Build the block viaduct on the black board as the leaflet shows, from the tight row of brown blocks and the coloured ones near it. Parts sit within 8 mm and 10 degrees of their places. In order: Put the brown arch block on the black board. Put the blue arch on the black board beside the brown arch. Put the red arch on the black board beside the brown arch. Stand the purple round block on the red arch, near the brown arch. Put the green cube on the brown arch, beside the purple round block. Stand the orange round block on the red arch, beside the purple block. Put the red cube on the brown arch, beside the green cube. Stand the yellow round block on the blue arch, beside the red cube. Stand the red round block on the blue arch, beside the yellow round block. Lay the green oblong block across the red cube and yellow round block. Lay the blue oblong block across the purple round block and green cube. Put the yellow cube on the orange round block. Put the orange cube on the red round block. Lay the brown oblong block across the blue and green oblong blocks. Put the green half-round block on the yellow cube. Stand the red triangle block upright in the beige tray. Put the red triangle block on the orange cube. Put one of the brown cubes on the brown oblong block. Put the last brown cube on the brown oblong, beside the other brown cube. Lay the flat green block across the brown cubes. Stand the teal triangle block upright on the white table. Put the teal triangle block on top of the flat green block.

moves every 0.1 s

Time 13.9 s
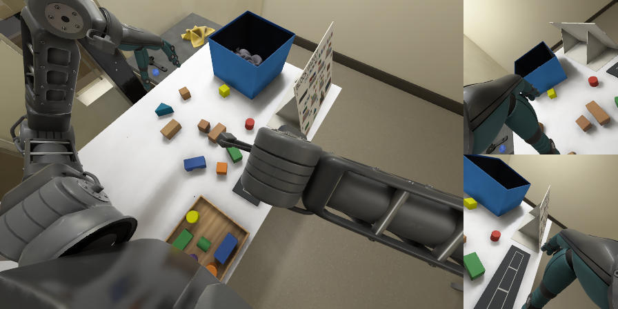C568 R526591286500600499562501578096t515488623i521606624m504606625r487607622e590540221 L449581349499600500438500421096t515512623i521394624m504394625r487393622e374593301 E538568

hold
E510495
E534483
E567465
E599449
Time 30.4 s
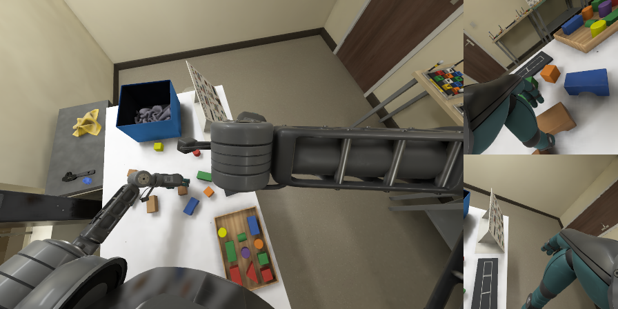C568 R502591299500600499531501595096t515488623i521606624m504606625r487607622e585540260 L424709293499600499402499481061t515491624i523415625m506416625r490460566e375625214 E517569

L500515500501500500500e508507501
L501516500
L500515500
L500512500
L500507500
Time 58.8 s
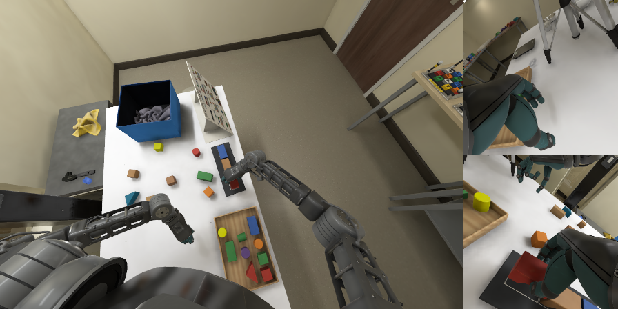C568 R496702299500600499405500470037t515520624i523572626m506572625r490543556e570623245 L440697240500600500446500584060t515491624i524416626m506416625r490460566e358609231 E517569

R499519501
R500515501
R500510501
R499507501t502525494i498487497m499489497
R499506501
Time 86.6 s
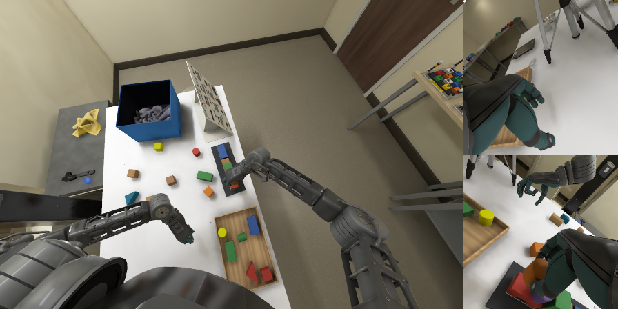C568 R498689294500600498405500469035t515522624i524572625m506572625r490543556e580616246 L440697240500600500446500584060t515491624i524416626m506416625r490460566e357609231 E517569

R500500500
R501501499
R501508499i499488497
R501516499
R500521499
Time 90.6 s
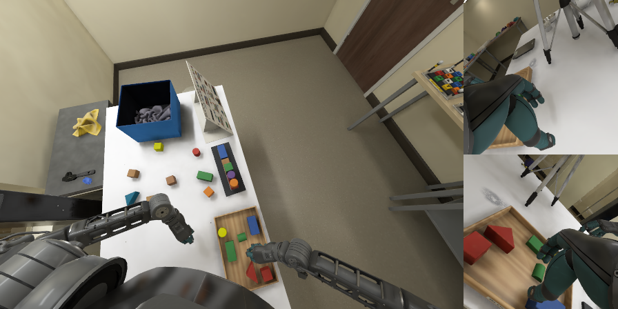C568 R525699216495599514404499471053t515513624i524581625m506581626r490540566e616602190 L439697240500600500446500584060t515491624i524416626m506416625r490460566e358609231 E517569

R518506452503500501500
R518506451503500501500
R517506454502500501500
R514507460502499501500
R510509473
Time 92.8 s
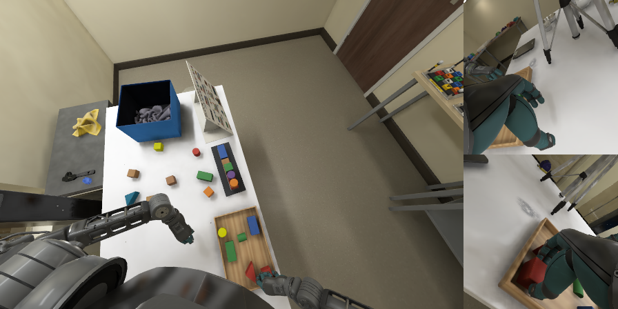C568 R534712190495598519404500474042t515517624i524573625m506575625r490540566e617597178 L440697240500600500446500584060t515491624i524416626m506416625r490460566e357609231 E517569

Rt500499500i499500500m500495500
Rt501515497i499491498m500493498r500500499
Rt503532491i498483496m499487495r500500497
Rt505544483i498477493m499481492
R500494500r500500497
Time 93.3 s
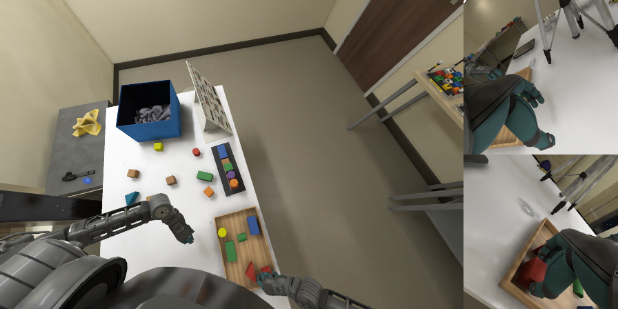C568 R534712190495598519404500474037t515520624i524571625m506572625r490540564e617597178 L440697240500600500446500584060t515491624i524416626m506416625r490460566e357609231 E517569

R500484500t505543483i497476492m499480492r500500497
R500475507t504539485i497477493m499481493
R497468519t503534489i498481495m500484495r500500497
R494471534t502528492i499484496m500487496r500501497
R492481545t501522495i499487497m500490497
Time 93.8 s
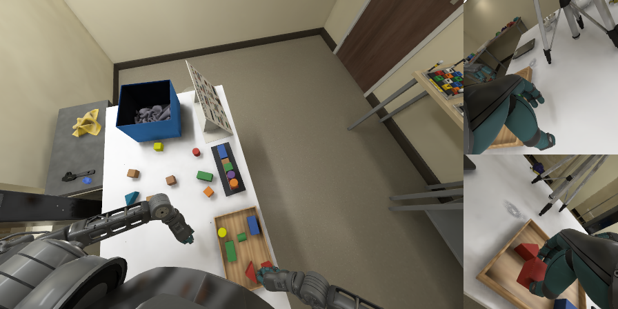C568 R532699200495598519404500474037t515520624i524572625m506572625r490541559e619590177 L440697240500600500446500584060t515491624i524416626m506416625r490460566e357609231 E517569

R491489551t501517497i499489498m500492498r500501497
R491492552t501514497i499491498m500494498e498515524
R492492552t501513498i499492499r500501498e497515527
R492492553t502516497i499491498e496515527
R491492552501500500500t502523495i498488497m499490497r500501500e494515528
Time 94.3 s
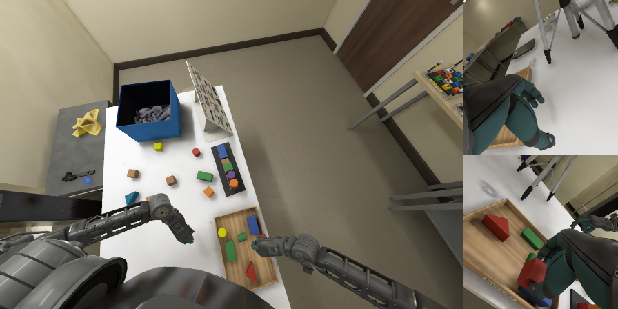C568 R528694229495598519404500473038t514518624i524571625m507572625r490542556e618598189 L440697240500600500446500584060t515491624i524416626m506416625r490460566e357609231 E517569

R491492552t503529492i498485496m499488496
R492492552500499500500t503530492m499487496
R492492552t503530492i498484496
R492491552
R492491552t503529492
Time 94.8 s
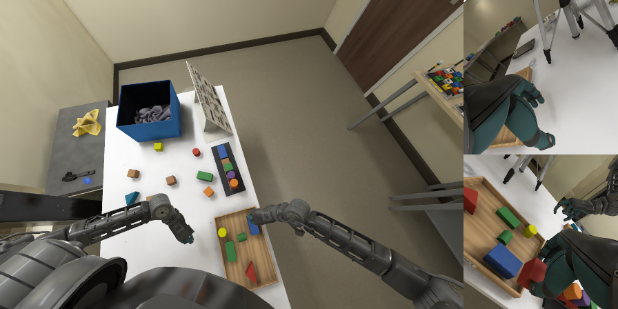C568 R524690258495598519404500472037t514519624i524571625m506572625r490543556e613606206 L440697240500600500446500584060t515491624i524416626m506416625r490460566e358609231 E517569

R491492552t503527493i499485497m500489497e487507536
R491492552t503526494i499486497r500500499
R490492551t503524494m500490497
R487493550500499500500t503522495i498488497m499491497
R482494549t502520496i498489498m499492498
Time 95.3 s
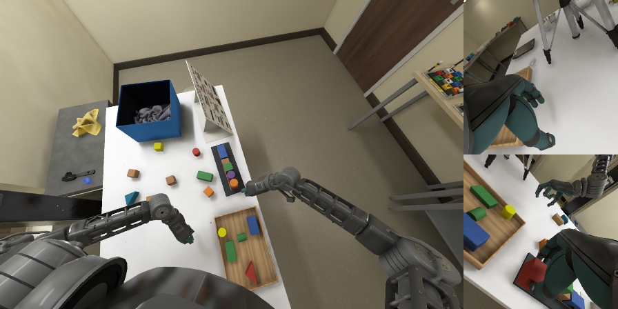C568 R518686286495598518404500471038t515519624i524571626m506572625r490543555e604609226 L440697240500600500446500584060t515491624i524416626m506416625r490460566e357609231 E517569

R478495549t502518497
R475497546i499490498m500493498
R471498543t502517497
R468498542t502516497m500494498
R466499541t501515497i499491498
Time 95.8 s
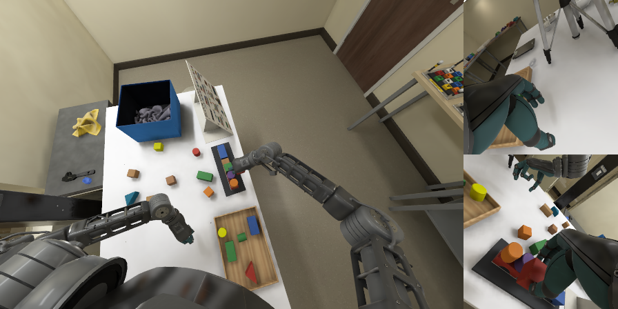C568 R503685311495598518404500471038t515518625i524571626m506572625r490543555e586612246 L440697240500600500446499584060t515491624i524416626m506416625r490460566e357609231 E517569

R466500539501499500500m500495499
R467501537
R472502531t501519496i499490497m500493498
R481505521500500500500t502520496i499489497m500492497
R491506511
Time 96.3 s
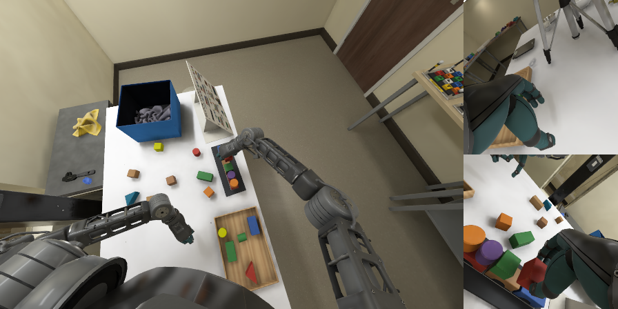C568 R489687327495598518405500470038t514519624i524571626m506572625r490543555e562611259 L439697240500600500446499584060t515491624i524416626m506416625r490460566e358609231 E517569

R497504504t503523495i499488497m500491497
Rt503525494i499487497m499490497
Ri498486497
hold
R498503499500501501500
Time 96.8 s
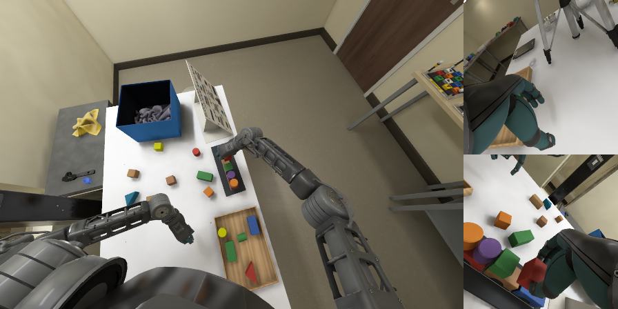C568 R489687328494598519405500470037t515519624i524571626m506572625r490543555e560611259 L440697240500600500446500584060t515491624i524416626m506416625r490460566e357609231 E517569

R494509497499502501500t502524494
R493517496498502501500
R496523497t502523495i499487497m500491498
R500523498t502522495e486503501
R501518499e489499502
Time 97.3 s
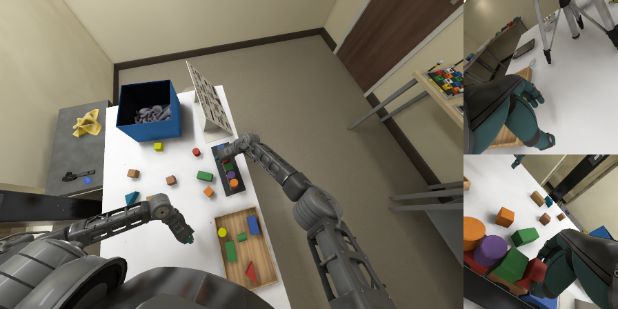C568 R487698326494598517404499472038t514519624i524571626m506572626r490543555e554614258 L439697240500600500446500584060t515491624i524416626m506416625r490460566e358609231 E517569

R501511500t502521495i499488497m500492497e493500502
R501509499t502520496i499489497
R500506498t502519496
Rm499493498
R500501500t503521496m499492498
Rt503523495i498487497m499491497
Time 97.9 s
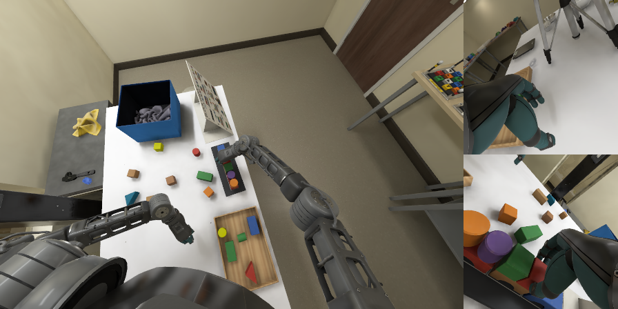C568 R487701326494598518404499472038t514519624i524571626m506572625r490543555e551614258 L440697240500600500446500584060t515491624i524416626m506416625r490460566e357609231 E517569

Rt503524494m500490497
Rt501512498i499493499m500495499
Rt500499500i501500500m500500501
Rt500498500i500502500m500502500
Rt500496500i500504500m500504500
Rt500491500i500512500m500511499r500499503
Rt501490500i500512500m500511500r500498506
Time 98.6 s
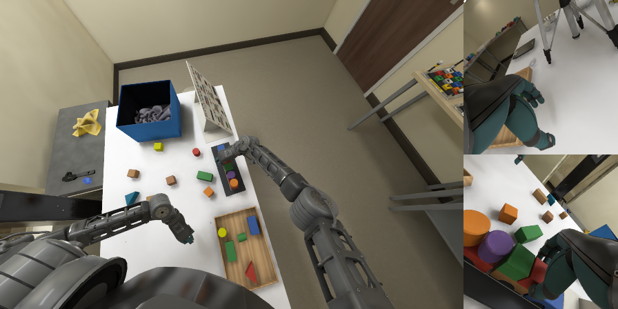C568 R487701326494598517404499472048t514514624i524576626m506577626r490543556e551614258 L440697240500600500446500584060t515491624i524416626m506416625r490460566e357609231 E517569

Rt501495500i500508500m500507500r500498508
Rm500502500
R500494500r500499504
R500483500t500501500r500500503
R501475496500498500500
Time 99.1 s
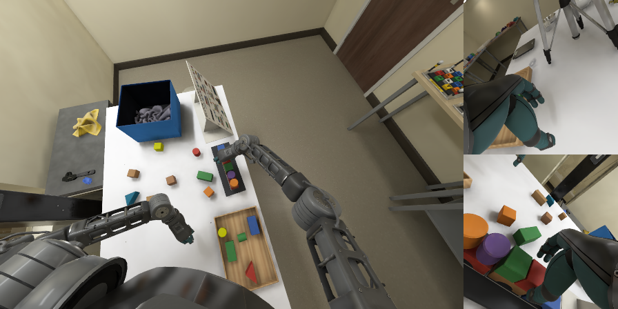C568 R487698326494598517404499472060t515509624i524584626m506584626r490540565e554614259 L439697240500600500446500584060t515491624i524416626m506416625r490460566e358609231 E517569

R501471488500494500500
R500477477501489500500
R500488469502485501500
R500498461502482501500
R499503454501482501500
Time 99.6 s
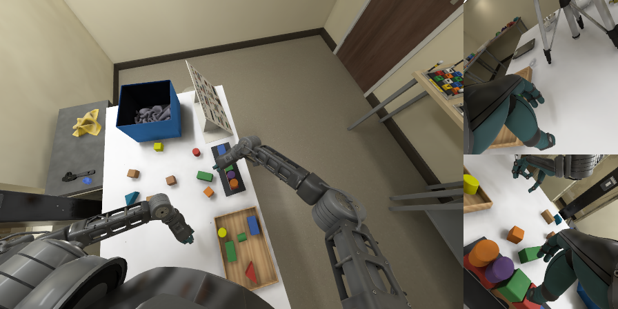C568 R486688312489598518412499452060t515509624i524584626m506584626r490540566e568612256 L440697240500600500446500584060t515491624i524416626m506416625r490460566e357609231 E517569

R499504455501483502500
R499504464501482502500
R500504472501481502500
R499505473500481502500
R500506470500482502500
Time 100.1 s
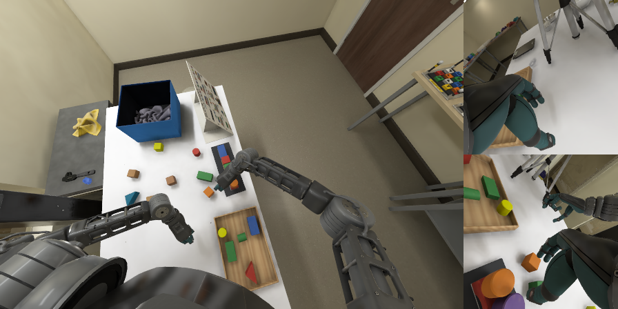C568 R485691292480597515434498425060t515509624i524584626m506584626r490541566e573614252 L439697240500600500446500584060t515491624i524416626m506416625r490460566e358609231 E517569

R499506467500482502500
R499506465500481502500
R499506464501481503500
R500507464501482503500
R500507464501481502500
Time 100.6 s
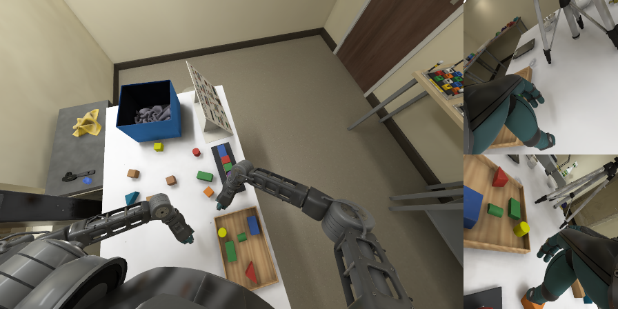C568 R485694273470595508464497407060t515509624i524584626m506584626r490541566e574616250 L440697240500600500446500584060t515491624i524416626m506416625r490460566e358609231 E517569

R499507464501481502500
R498506464500482502500
R499507464500482502500
R499507464501481502500
R498506464501481502500
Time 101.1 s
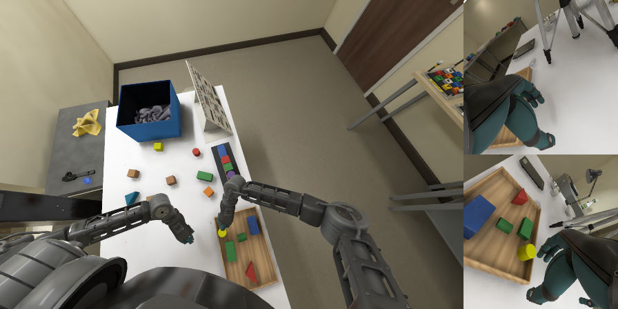C568 R484698252465594498500498400060t515509624i524584626m506584626r490541566e573619248 L440697240500600500446500584060t515491624i524416626m506416625r490460566e358609231 E517569

R498506464501481502500
R499506469500482502500
R499506476500484502500
R500507483500488501500
R499511486
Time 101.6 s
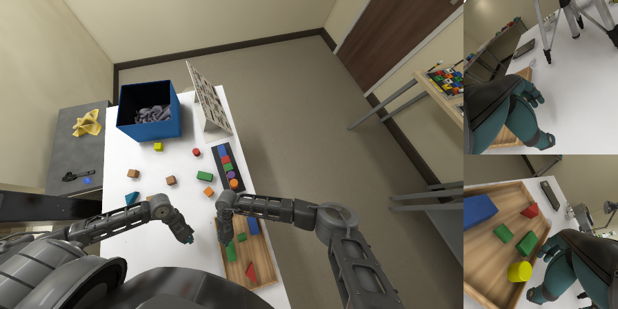C568 R483701237464592488530500405060t515509624i524584626m506584626r490541566e569621248 L439697240500600500446500584060t515491624i524416626m506416625r490460566e358609231 E517569

R499510490
R500505495
hold
hold
hold
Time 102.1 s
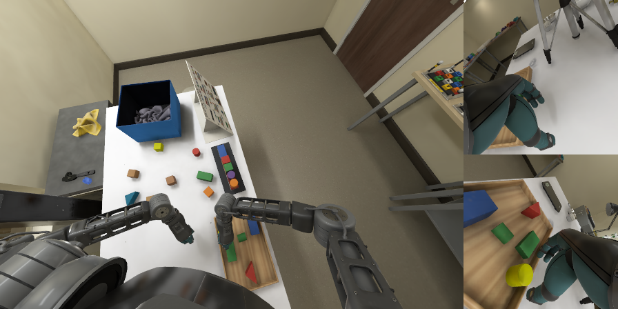C568 R483704234464593488531500405060t515509624i524584626m506584626r490541566e568622247 L440697240500600500446500584060t515491624i524416626m506416625r490460566e358609231 E517569

R501507501
R502514502
R501517501
R500518501500501499500
R500517501
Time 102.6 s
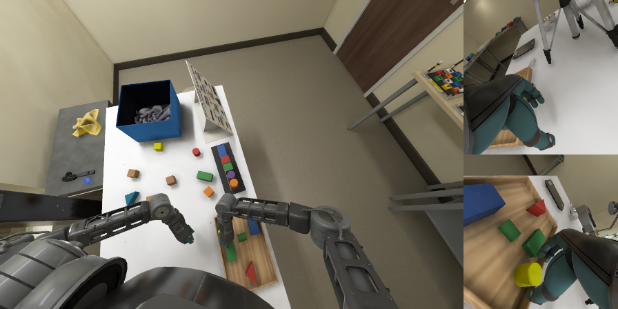C568 R483710235464593488531499405060t515509624i524584626m506584626r490541566e565624246 L440697240500600500446500584060t515491624i524416626m506416625r490460566e357609231 E517569

R500514500500500500500
R501508499
R500503500
R500500500
hold
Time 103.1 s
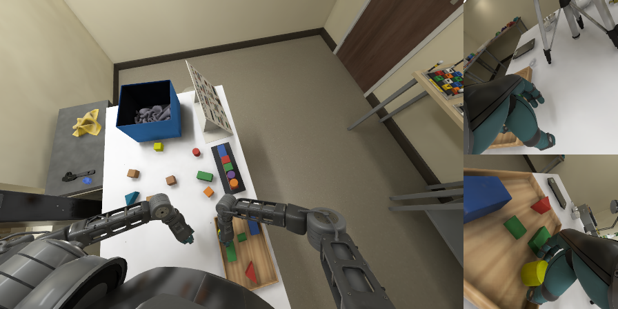C568 R483715235465593488530499405060t515509624i524584626m506584626r490541566e564625245 L440697240500600500446500584060t515491624i524416626m506416625r490460566e357609231 E517569

Rt500506500i499495500m500494500
Rt500512500i499489500m500488500
Rt500512500m500488500
Rt500502500i500496500m500499500
Rt501510498i500495499m500495498r500500499
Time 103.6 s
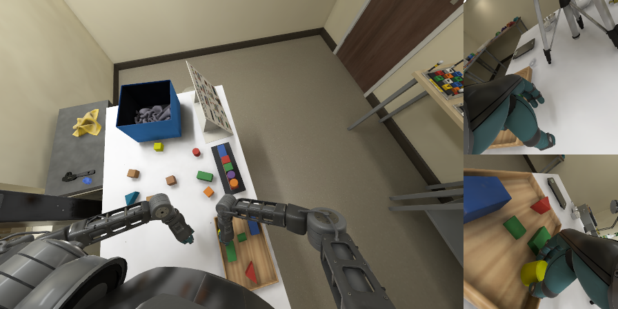C568 R483714235465593488530499405040t515519625i523574626m506574626r490541566e564625245 L440697240500600500446500584060t515491624i524416626m506416625r490460566e357609231 E517569

Rt502527493i499487497m500487495r500500497
Rt504542484i498479494m499478492
Rt504541483i498478493m499478492r500500497
R500498500t504539485i498479494r500500497
R500490500t502531490i498483496m500482495
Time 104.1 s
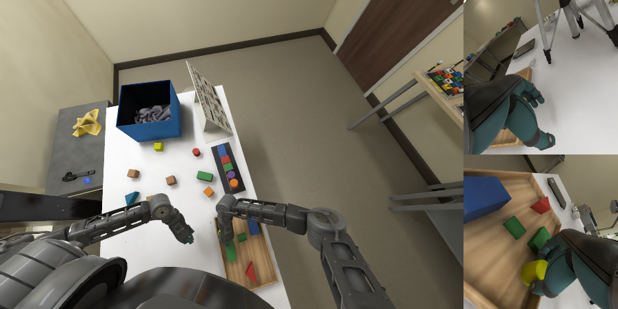C568 R483714235465593488530499405035t516523624i524572625m506573625r490541562e564625245 L439697240500600500446500584060t515491624i524416626m506416625r490460566e357609231 E517569

R500480502t502528491i498485496m500484495r500500497
R498472509500502500500t502524493i498488497m500487496r500501497
R496469516500505500500t501520495i499490498m500489497
R495477522500510500500t501517496i499492498m500490497r500501497
R494487524500515500500t500515497i499493499m500491498r500501498
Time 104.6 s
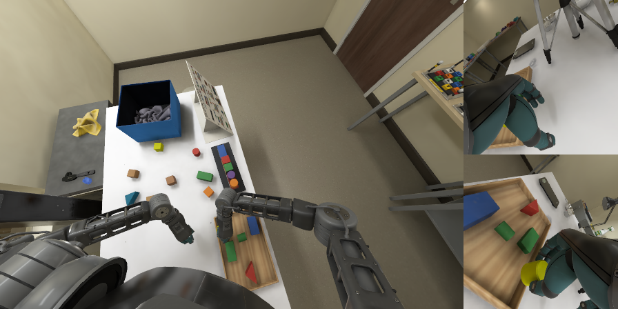C568 R482701241464593491522499403036t515521624i524572625m506573625r490542558e569621248 L440697240500600500446500584060t515491624i524416626m506416625r490460566e357609231 E517569

R494493529500518500500
R492493533500518500500t501519495i499491498m500490497r500501499
R491492536500518500500t501522495i499490498m500489497
R491492536500518501500t502522494
R491492535500518501500t502524494i499490498m500488496
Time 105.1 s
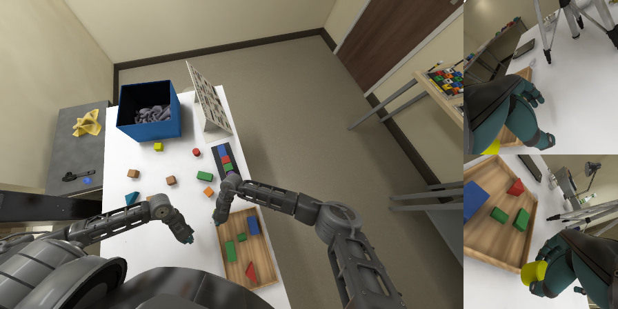C568 R478697259463593503489499401036t515521624i524572625m506572625r490543556e570619249 L439697240500600500446500584060t515491624i524416626m506416625r490460566e358609231 E517569

R491492535500518500500
R491492535500518500500
R491493535500518500500t502523494
R491493535500518500500
R491492535501518500500
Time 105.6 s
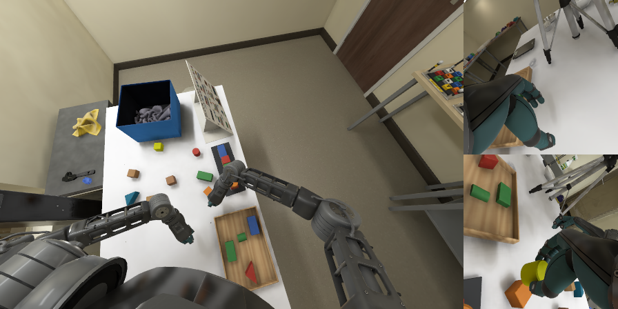C568 R473693279467593515456498410036t515521624i524572625m507573625r490543556e567618251 L440697240500600500446500584060t515491624i524416626m506416625r490460566e357609231 E517569

R491492535501518500500
R492493535500519500500
R494494532500519500500
R496494530501518500500
R498495529501518500500t502525493i498489498m499487496
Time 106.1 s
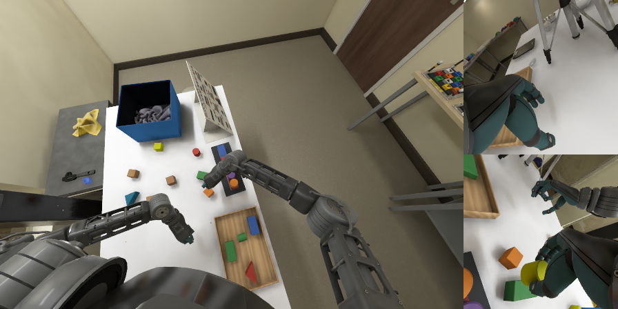C568 R470690297473593525430499429036t515521624i524572625m507573625r490543556e564617253 L439697240500600500446500584060t515491624i524416626m506416625r490460566e358609231 E517569

R500496531500518500500
R504496535500518500500
R508496540501518500500
R512498539501518500500t502526493i499488497m500486496
R515499537500518500500t502526492i499487497m500486495
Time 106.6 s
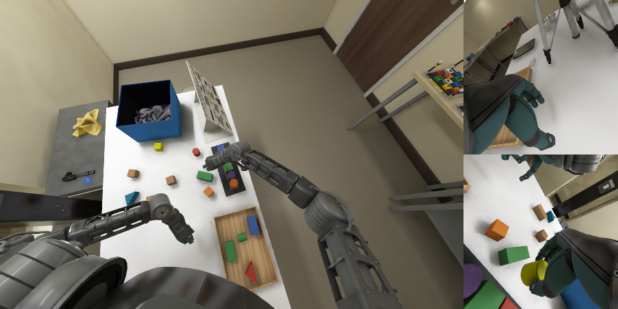C568 R473688318485593533408499460036t515521624i524572626m506573625r490543556e562615256 L439697240500600500446500584060t515491624i524416626m506416625r490460566e357609231 E517569

R517500534500518500500t503529491i498486496m500485494
R517500532501518500500t502525493i498489497m500487495
R514500527501518500500t502521495i498491498m500489497
R511501522500516500500t502520495i499491498
R509505517500510500500t502523494i499490498m500488497
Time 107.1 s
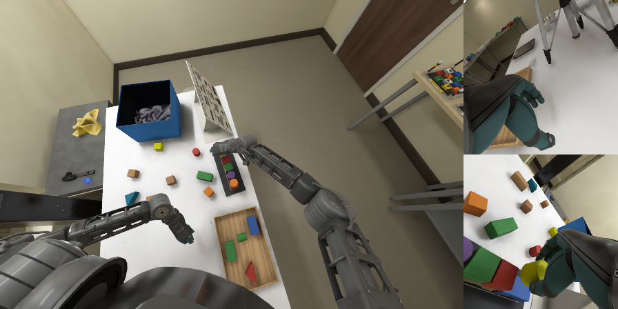C568 R482688334496593536400499492036t516521624i523572625m506572625r490543556e562613257 L440697240500600500446500584060t515491624i524416626m506416625r490460566e357609231 E517569

R507507513500504500500t501520495i499491498m500489497
R504505507t501519496
hold
Rt501519495
hold
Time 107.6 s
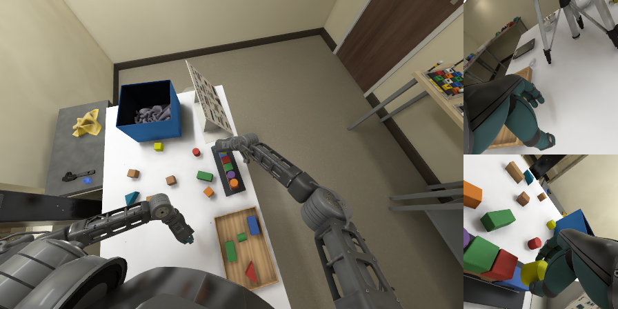C568 R484690338498593536400499495036t516521624i524572625m507572626r490543556e559613258 L440697240500600500446500584060t515491624i524416626m506416625r490460566e357609231 E517569

R500501500
R499508499t501522494
R497515498t501524494i499490498m499488496
R497520498m499487496
R499522499i499489498
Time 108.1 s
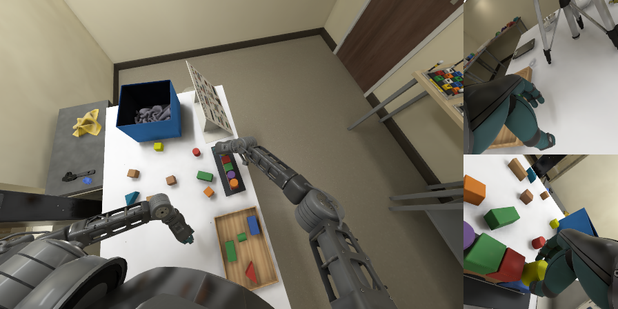C568 R483697338498593536400499495036t515521624i524572625m506572626r490543556e556615257 L439697240500600500446500584060t515491624i524416626m506416625r490460566e358609231 E517569

R500518498
R501512498
R501508499
R501507499t502522494i498491498m500488496
hold
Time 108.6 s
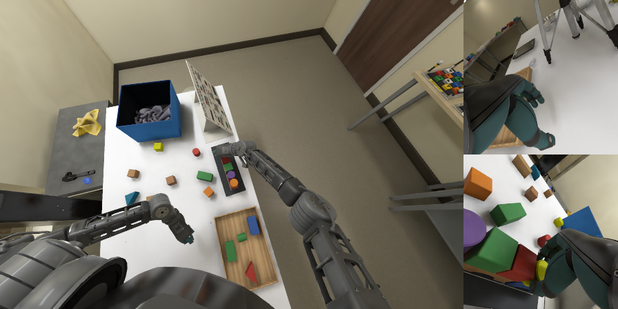C568 R484702337498593536400499495036t515521624i524572625m506572625r490543556e551618256 L440697240500600500446500584060t515491624i524416626m506416625r490460566e358609231 E517569

Rt502521495m500489496
Rt502525493i499489497m500487495
Rt502528492i499487497m500486495
Rt502523494i499490498m500488496 L500500502
Rt501508499i499497500m500496499 L500500510500497500500
Rt500499500i500501500m500501500 L500501521500492500500
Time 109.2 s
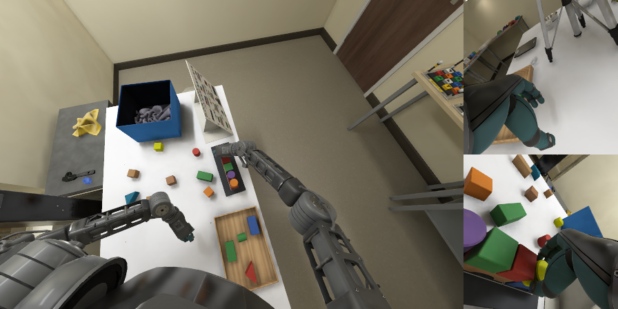C568 R484702337498593536400499495037t515520624i523572626m506573625r490543556e551618256 L440697244500600500443500582060t515491624i524416626m506416625r490460566e358609231 E517569

Rt500497500i500503500m500503500 L499503535500487500500
Rt500495500i500505500m500505500 L499503546500484500500
R500501500t500488500i500513500m500512500r500498504 L499503551500482500500
R500498500t500490500i500510500m500510500r500497506 L500504552500482500500e509513504
R500489500t500494500m500506500r500498508 L500504553500482499500
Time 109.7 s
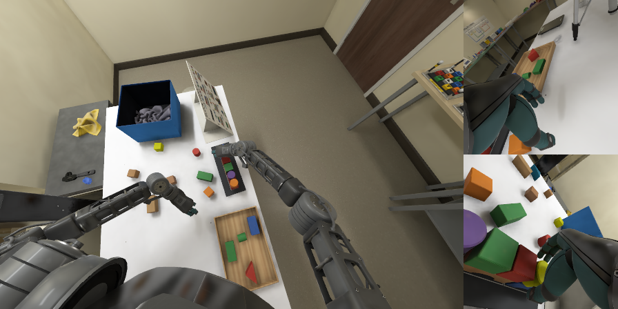C568 R483702337498593536400499495060t515509624i524584626m506585625r490540560e552618256 L439699269500600500420500560060t515491624i524416626m506416625r490460566e361613234 E517569

R502478499t500499500i500501500 L500504553500481500500
R506472488r500500504 L499503553501481500500
R511472473 L500503552501482500500
R517483459500500500500 L500504552500482500500
R519494453 L500504552500481500500
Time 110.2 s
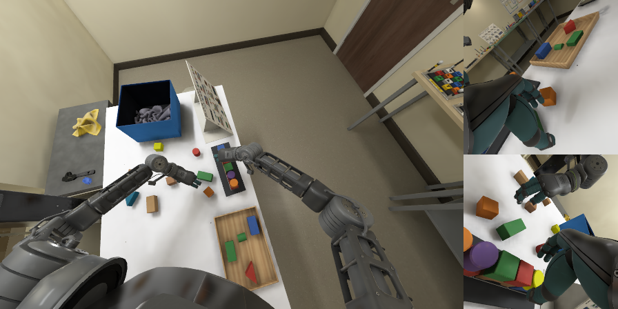C568 R489690323498593537400500496061t515509624i524584626m506585625r490540565e572614253 L440701299500600500404500528060t515491624i524416626m506416625r490460566e368621240 E517569

R519501450500500500500 L499504552500481500500
R518503450 L499504552501482500500
R517504456 L499503553501482500500
R514504463e523501478 L499503553500481500500
R512505468e519500480 L499503553500481501500
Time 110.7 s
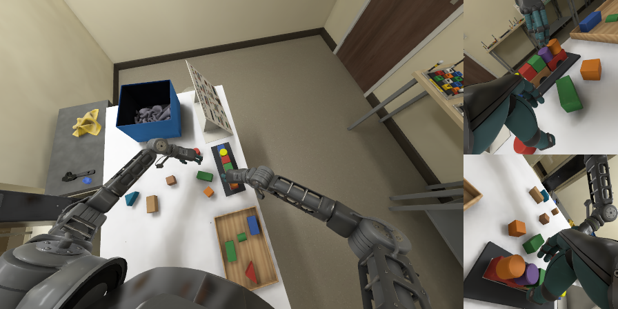C568 R497691299498593537400499496061t515509624i524584626m506585625r490540565e591615238 L439703327500600499400500493060t515491624i524416626m506416625r490460566e378628251 E517569

R512505469e517501479 L500503551501482501500
R512507469e516501478 L500504541501484500500
R512507469e514501478 L500505529501486500500
R512508469e514501477 L499508520501492501500
R511508471e512501478 L500510514
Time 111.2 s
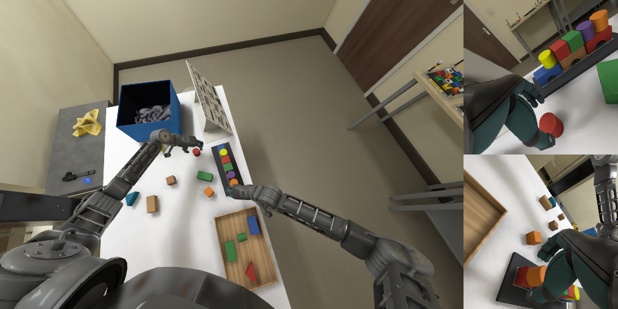C568 R504695282498593536400499496061t515509624i524584626m506585625r490540565e599616225 L439706345500600500405500470060t515491624i524416626m506416625r490460566e388631260 E517569

R509506477e509500482 L500507508
R506504483e506500487 L500502503500500500500
R503502491e503500494
Re501500498
hold
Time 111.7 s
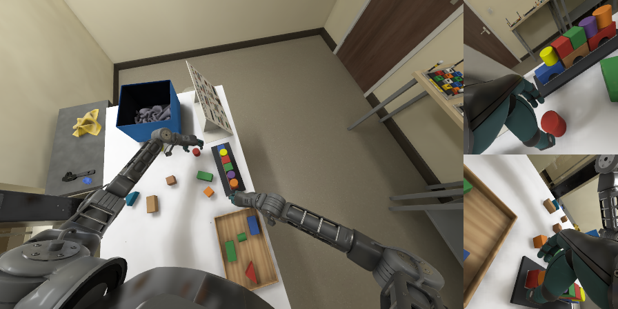C568 R506696276498593536400499496061t515509624i524584626m506585625r490540565e602616219 L439707347500600500405500470060t515491624i524416626m506416625r490460566e390632262 E517569

hold
L500507498
L500514497501499501500
L501517498
L501518499500500500500
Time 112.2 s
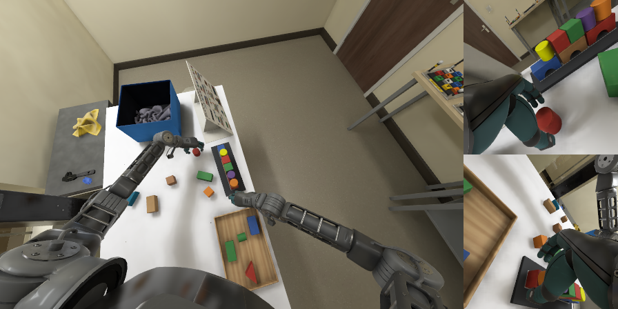C568 R506696276498593536400499496061t515509624i524584626m506585625r490540565e602616219 L439712346499600501405499469060t515491624i524416626m506416625r490460566e391633262 E517569

L501516501
L500513501
L500507500
hold
hold
Lt500494500i500505500m500506500
